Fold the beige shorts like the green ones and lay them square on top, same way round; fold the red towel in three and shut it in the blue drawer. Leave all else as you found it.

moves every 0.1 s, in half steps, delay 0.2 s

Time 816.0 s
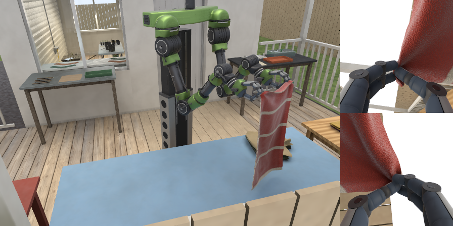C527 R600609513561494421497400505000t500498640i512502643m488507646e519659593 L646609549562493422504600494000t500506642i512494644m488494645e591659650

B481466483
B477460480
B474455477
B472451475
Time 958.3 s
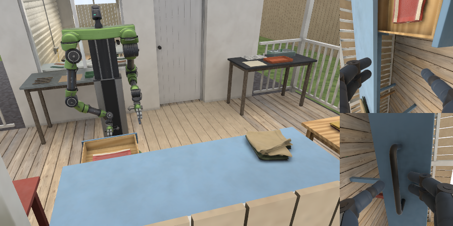C527 R363783695521529407507404472038t500472645i512527647m488527647e289696718 L429741701518559421486581557085t500552645i512450646m488450647e402671816

hold
hold
hold
R499502498 L500502498
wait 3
Ri500499500m500499500
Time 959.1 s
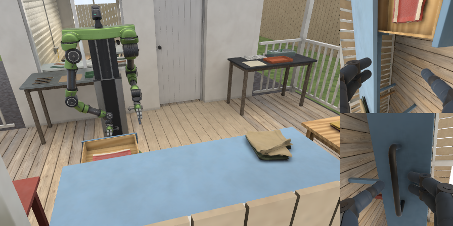C527 R363783694522528407507404473038t500472645i512527647m488527647e289696718 L429741701518559421486581557085t500552645i512450646m488450647e402671816

Rt500505500i500494500m500495500
hold
Ri500494500m500495500
Rt500505500i500494500m500495500
Ri500494500m500495500
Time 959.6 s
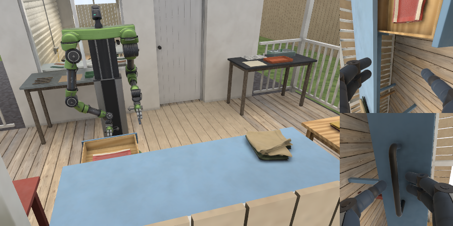C527 R363783694522528407507404473031t500475645i512523647m488524647e289696718 L429741701518559421486581557085t500552645i512450646m488450647e402671816

Rt500505500i500494500m500495500
Rt500505500i500494500m500495500
Rt500504500i500494500m500495500
Rt500505500i500494500m500495500
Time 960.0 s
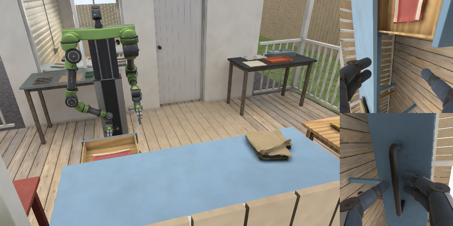C527 R363783694522528407507404473020t500480645i512516647m488518647e289696718 L429741701518559421486581557085t500552645i512450646m488450647e402671816

Rt500505500i500494500m500495500
Rt500505500i500494500m500494500
Rt500505500i500494499m500494499
Rt500505500m500494499
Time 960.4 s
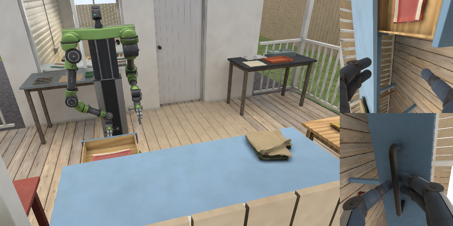C527 R363783694522528407507404473006t500487645i512509647m488512647e289696718 L429741701518559421486581557085t500552645i512450646m488450647e402671816

Rt500505500m500495500
Rt500503500i500499500m500499500
Rt500506497i500494498m500496498
Rt500514492i500487494m500489494
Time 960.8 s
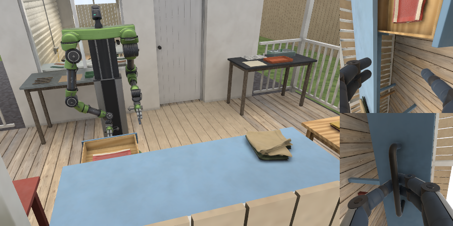C527 R363783694522528407507404473000t500492645i512504646m488505646e289696718 L429741701518559421486581557085t500552645i512450646m488450647e402671816

Rt500522486i500482490m500483491
R500500500t500522486i500482490m500484491
Rt500521487
Rt500520488
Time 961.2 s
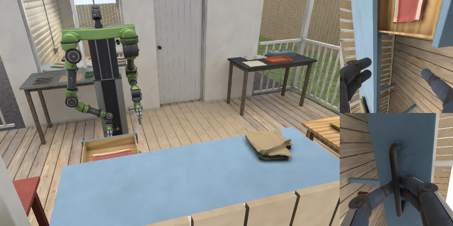C527 R363783694522528407507404473000t500495644i512501645m488502644e289696718 L429741701518559421486581557085t500552645i512450646m488450647e402671816

R500498502
R500498498
R501498494
R503498488m500486493
R506498483
R507498477
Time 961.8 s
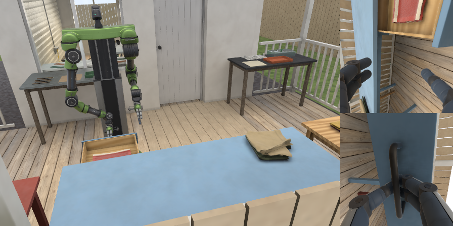C527 R363784693522528407507404473000t500496643i512500645m488501644e289696718 L429741701518559421486581557085t500552645i512450646m488450647e402671816

R507498471
R509500463i500485491
R508500457
R510500447
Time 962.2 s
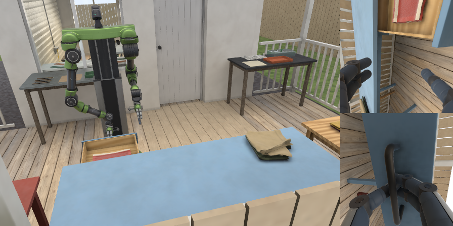C527 R364783691522528407507404473000t500497643i512500645m488501644e288696720 L429741701518559421486581557085t500552645i512450646m488450647e402671816

R512500439
R514500433
R516500430
R517500426
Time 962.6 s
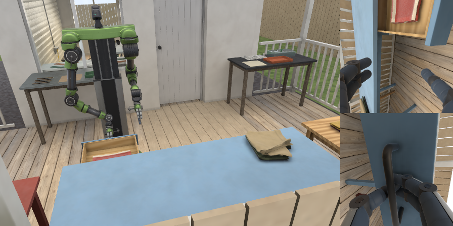C527 R365783685522528407507404472000t500497642i512499644m488500644e288696723 L429741701518559421486581557085t500552645i512450646m488450647e402671816

R518500422
R519500420
R519500418
R520500416
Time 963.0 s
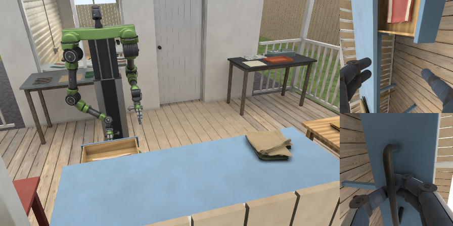C527 R367783675522528407507404472000t500497642i512499644m488500644e290697728 L429741701518559421486581557085t500552645i512450646m488450647e402671816

R520500416
R518500416
R518500416
R518500416
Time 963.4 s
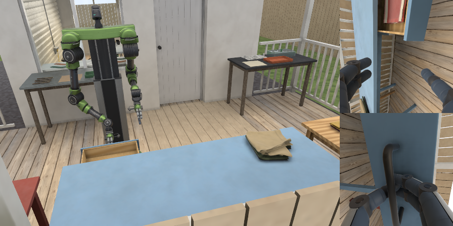C527 R370783662522528407507404473000t500498642i512499644m488500644e295698731 L429741701518559421486581557085t500552645i512450646m488450647e402671816

R520500416
R520500416
R520500416
R520500416
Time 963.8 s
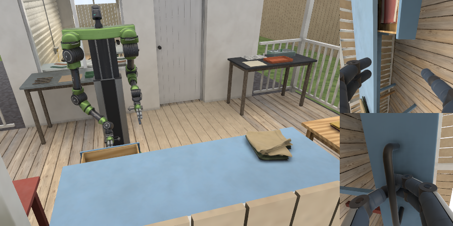C527 R373783651522528407507404473000t500498642i512499644m488500644e302698730 L429741701518559421486581557085t500552645i512450646m488450647e402671816

R520498414
R520498414
R520498416
R519498418
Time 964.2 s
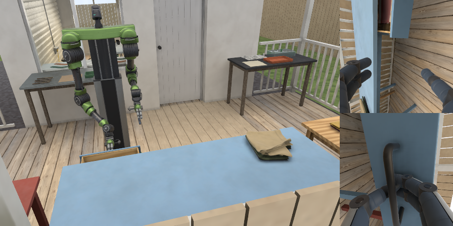C527 R376783639522528407507404473000t500498642i512499644m488500644e309699726 L429741701518559421486581557085t500552645i512450646m488450647e402671816

R518498422
R518498424
R517498428
R516500432
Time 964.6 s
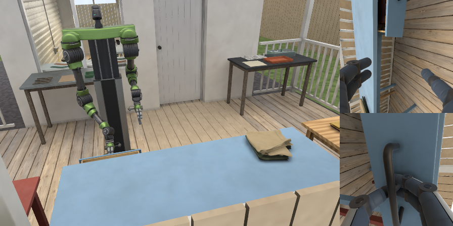C527 R378783629522528407507404473000t500498642i512499644m488500644e316699720 L429741701518559421486581557085t500552645i512450646m488450647e402671816

R515498436
R514498442
R512498447
R511498453
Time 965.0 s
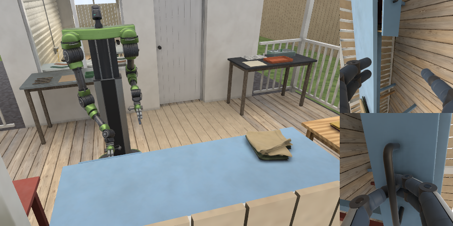C527 R380783618522528407507404473000t500498642i512499644m488500644e322697713 L429741701518559421486581557085t500552645i512450646m488450647e402671816

R510498459
R506498464
R504498472
hold
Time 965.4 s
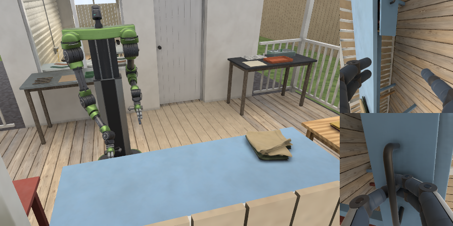C527 R382783612522528407507404473000t500498642i512499644m488500644e326696708 L429741701518559421486581557085t500552645i512450646m488450647e402671816

hold
hold
R501498494
hold
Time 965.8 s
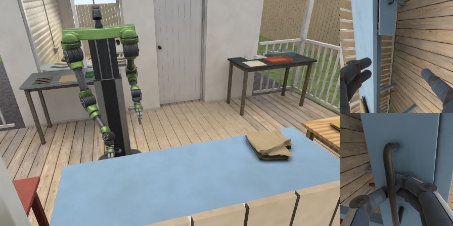C527 R382783609522528407507404473000t500498642i512499644m488500644e328695705 L429741701518559421486581557085t500552645i512450646m488450647e402671816

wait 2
B502500500
B505500500
B508500500
B509500500
B510500500
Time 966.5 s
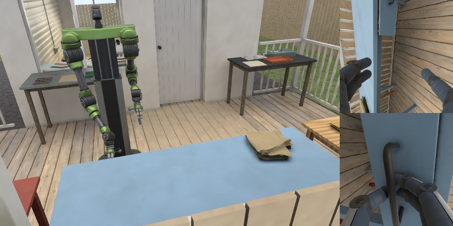C527 R382783609522528407507404473000t500498642i512499644m488500644e328695705 L429741701518559421486581557085t500552645i512450646m488450647e403671815

B510500500
B510500500
B508500500
B506500500
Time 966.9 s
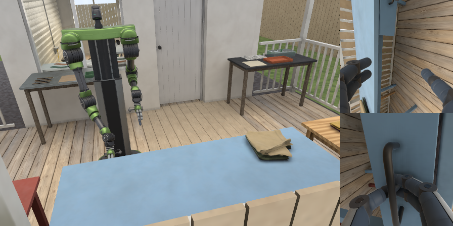C527 R383783605522528407507404472000t500498642i512499644m488500644e329695701 L430741697518559421486581557085t500552645i512450646m488450647e403671811

B504500500
hold
hold
hold
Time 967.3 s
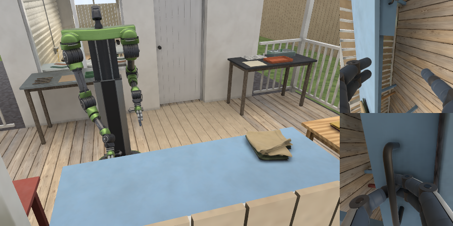C527 R384783601522528407507404472000t500498642i512499644m488500644e330695698 L431741694518559421486581557085t500552645i512450646m488450647e404671808

R500500500
R500500498498500500500
R501500496496500499500
R501500494494500499500
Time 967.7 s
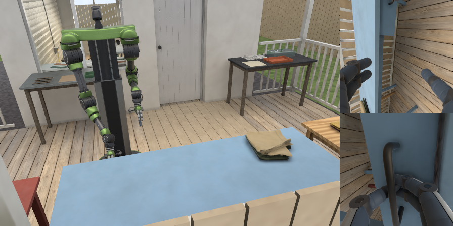C527 R384783601522528407507404473000t500498642i512499644m488500644e330695698 L431741694518559421486581557085t500552645i512450646m488450647e404671808

R502500492493500496500
R503500488493500496500
R503500486493500496500
R504500484492500498500
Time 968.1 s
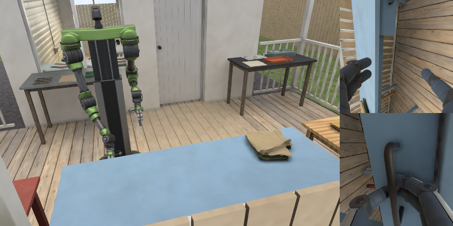C527 R384784601522526406507403475000t500498642i512499644m488500644e330695697 L431741694518559421486581557085t500552645i512450646m488450647e404671808

R503500486492500498500
R503500486492502498500
R503500488
R503500486497500497500
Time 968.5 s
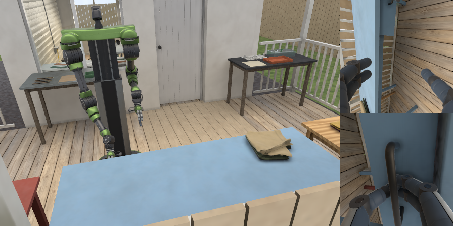C527 R384784600522522405505403478000t500498642i512499644m488500644e332694695 L431741694518559421486581557085t500552645i512450646m488450647e404671808

R503498486
R503498486
R503498486
R503498486
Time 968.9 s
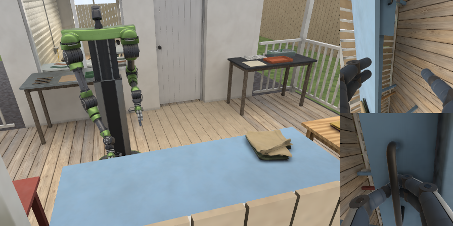C527 R385784599522520405505402481000t500498642i512499644m488500644e334693693 L431741694518559421486581557085t500552645i512450646m488450647e404671808

R503498486
R503498486
R503498486
R503498486
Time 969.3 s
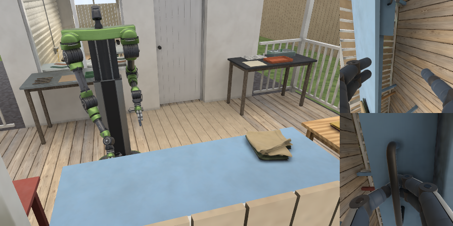C527 R385784598523519405504402481000t500498642i512499644m488500644e335692691 L431741694518559421486581557085t500552645i512450646m488450647e404671808

R503498486
R500500500
hold
hold
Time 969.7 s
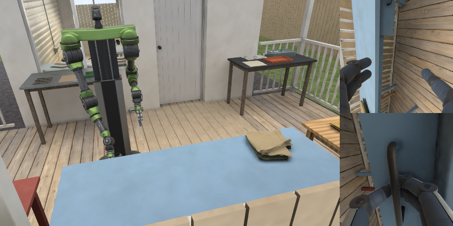C527 R385784597523519405504402481000t500498642i512499644m488500644e336691690 L431741694518559421486581557085t500552645i512450646m488450647e404671808

hold
hold
hold
Ri500486492
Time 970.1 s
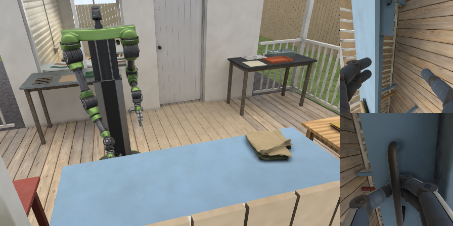C527 R385784597523519405504402481000t500498642i512499644m488500644e336691690 L431741694518559421486581557085t500552645i512450646m488450647e404671808

R500496500t500512493i500491495m500492495
Rt500496500i500507500m500507500
Rt500480503i500522502m500519502
Rt500479503i500520502
R500498498t500481503i500519503m500520503
Rt500491501i500519503m500519503
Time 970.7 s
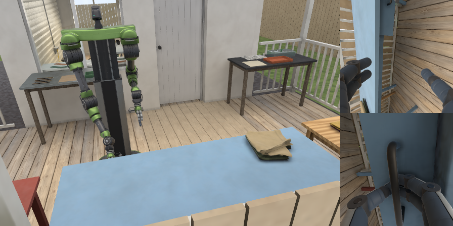C527 R385784597523519405504402481000t500492643i512504643m488505643e336692691 L431741694518559421486581557085t500552645i512450646m488450647e404671808

Ri500519503m500519503
Ri500518503m500518503
Ri500516503m500516503
Ri500515503m500515503
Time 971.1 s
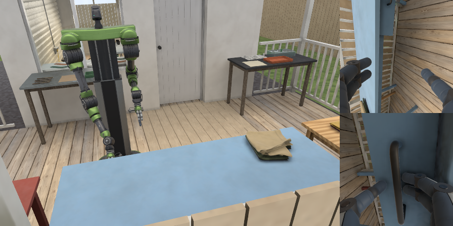C527 R385784598523520405504402481026t500475645i512518644m488518644e335692691 L431741694518559421486581557085t500552645i512450646m488450647e404671808

Ri500514503
Ri500514503m500513503
Rm500513503
Ri500513504m500513504
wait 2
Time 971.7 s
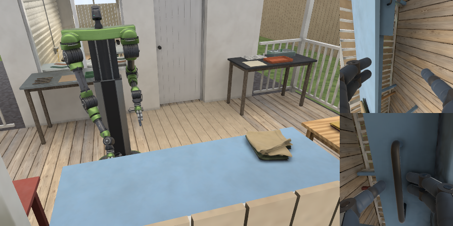C527 R384785599523519405504402481034t500474645i512525645m488525645e335692692 L431741694518559421486581557085t500552645i512450646m488450647e404671808

R506492493
R504490501t500499500i500513503
R501490515
R498490528t500498500i500512502m500512502
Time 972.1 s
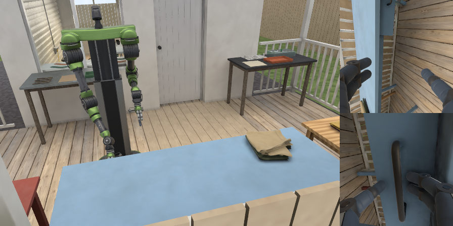C527 R384785599522519404504402481034t500474645i512526646m488526646e335692692 L431741694518559421486581557085t500552645i512450646m488450647e404671808

R493490546500502500500t500499500m500508501
R486492560t500495500i500503499m500502499
R480488567504502501500i500495498m500496498
R474484568506500501500t500492500i500497498m500498498
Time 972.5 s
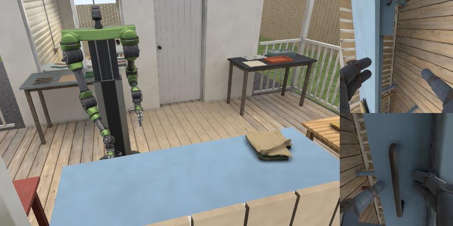C527 R384783602522519404504402481048t500473645i512538649m488538649e331694697 L431741693518559421486581557085t500552645i512450646m488450647e404671808

R468480566510500502500i500499498
R464480566512498503500t500495500i500502499
R461478563512498503500t500493500i500506500m500505500
R457476560512500503500t500496500i500504500m500503500
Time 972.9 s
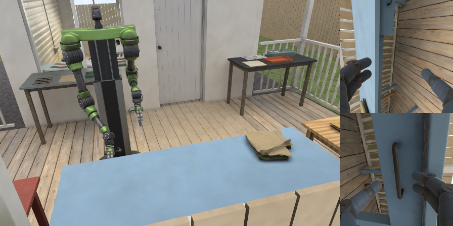C527 R382782611521521405505402479051t500466645i512535647m488535647e322698708 L431741694518559421486581557085t500552645i512450646m488450647e404671808

R454476555512500503500t500492500i500508500m500508500
R455474553512500503500t500496500i500503500m500504500
R453474551512500503500t500492500i500507500m500508500
R454474549510500502500t500496500i500504500m500504500
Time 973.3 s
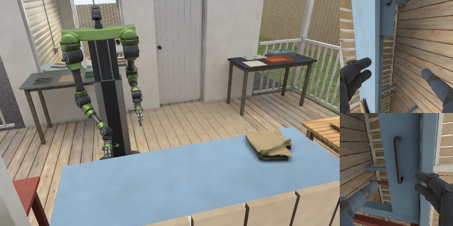C527 R376779620521528406506404473061t500460645i512539647m488538647e311699719 L431741694518559421486581557085t500552645i512450646m488450647e404671808

R452474546510500502500t500493500i500508500m500508500
R451474544510500502500t500496500i500504500m500504500
R447472543512500503500t500493500i500507500m500507500
R445472541512500503500t500496500i500504500
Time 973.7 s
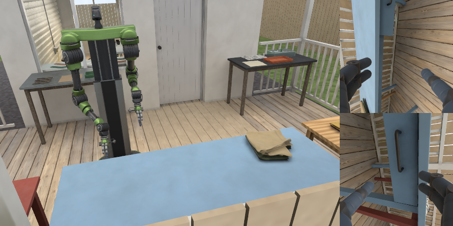C527 R368774629521535409508406466077t500452646i512547647m488547647e303698727 L431741694518559421486581557085t500552645i512450646m488450647e404671808

R445470541512500503500t500494500i500507500m500507500
R444470538512500503500
R442470536512500503500t500494500i500507500m500506500
R441470533512500503500t500495500
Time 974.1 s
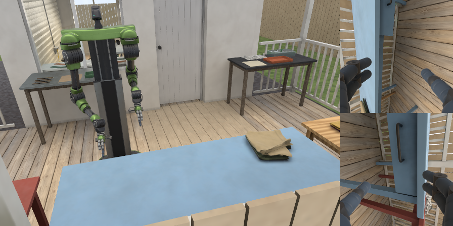C527 R360770635521541411509409461090t500446646i512553647m488554647e296696735 L431741694518559421486581557085t500552645i512450646m488450647e404671808

R444470528510500502500t500494500i500505500m500505500
R449474525508500502500t500495500i500504500m500505500
R457478519508500502500
R468484515
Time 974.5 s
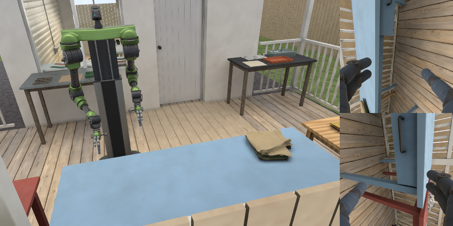C527 R351766641520546414510411455103t500439646i512560647m488560647e291693744 L431741694518559421486581557085t500552645i512450646m488450647e404671808

R480490508
Rm500500499
R496498501
hold
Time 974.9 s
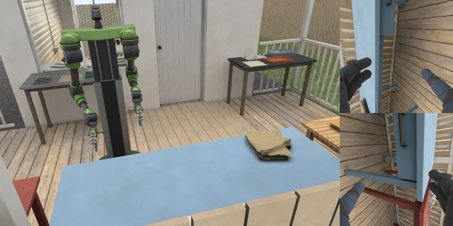C527 R345763643520549415511413452110t500436646i512562647m488563647e291691749 L431741694518559421486581557085t500552645i512450646m488450647e404671808

hold
hold
hold
hold
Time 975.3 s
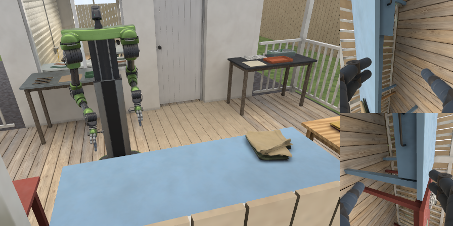C527 R345763644520549415511413452110t500436646i512562647m488563646e291691750 L431741694518559421486581557085t500552645i512450646m488450647e404671808

hold
hold
hold
hold
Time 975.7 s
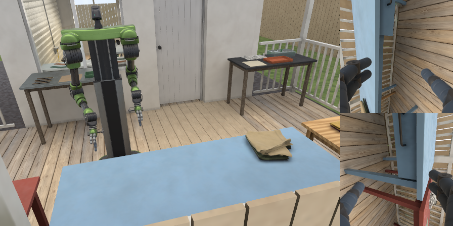C527 R345763644520549415511413452110t500436646i512562647m488563646e291691750 L431741694518559421486581557085t500552645i512450646m488450647e404671808

done
